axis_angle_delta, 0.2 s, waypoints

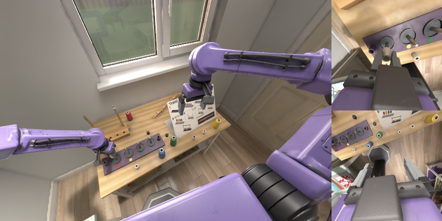R 390 -231 429, 0 0 -100, 0 -100 0, 94. L 448 211 112, 0 0 -100, -35 -94 0, 26. Base. Camera 124 -24 782, 62 -20 -76, -31 -95 0

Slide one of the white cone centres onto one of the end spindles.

right position: 0.0 0.0 0.0
left position: 0.0 0.0 -3.9; rotation: -0.66 -0.75 0.07 0.1; gripper: 2.1
base: 0.0 0.0 0.0
